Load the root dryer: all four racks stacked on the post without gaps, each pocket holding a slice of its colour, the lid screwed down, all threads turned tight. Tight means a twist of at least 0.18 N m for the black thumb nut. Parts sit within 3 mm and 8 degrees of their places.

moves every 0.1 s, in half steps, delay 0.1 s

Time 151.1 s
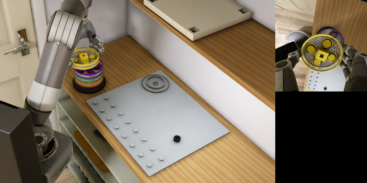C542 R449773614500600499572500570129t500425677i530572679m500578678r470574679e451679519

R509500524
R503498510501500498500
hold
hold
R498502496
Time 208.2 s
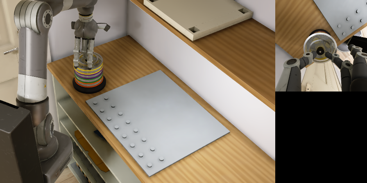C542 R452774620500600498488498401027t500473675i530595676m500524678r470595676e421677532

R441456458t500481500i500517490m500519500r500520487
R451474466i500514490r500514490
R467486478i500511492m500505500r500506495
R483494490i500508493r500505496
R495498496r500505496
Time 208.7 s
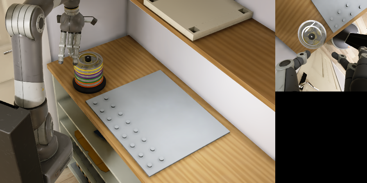C542 R439763611500600498488498401070t500453675i530620661m500546678r470619662e419672518

Ri500502498r500505496
hold
hold
hold
Rr500501499
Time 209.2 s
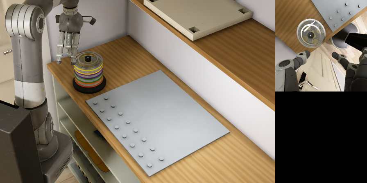C542 R439762611500600498488498401071t500452675i530624657m500546678r470624658e419672518

hold
hold
hold
hold
hold
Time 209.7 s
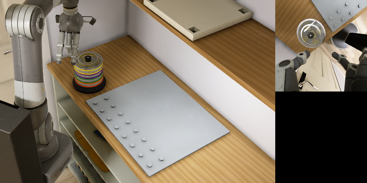C542 R439762611500600498488498401071t500452675i530624657m500546678r470625657e419672518

hold
hold
hold
hold
hold
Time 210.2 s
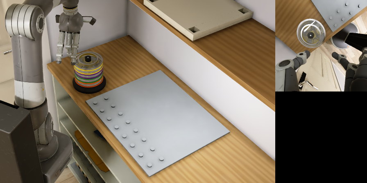C542 R439762611500600498488498401071t500452675i530624657m500546678r470625657e419672518

done
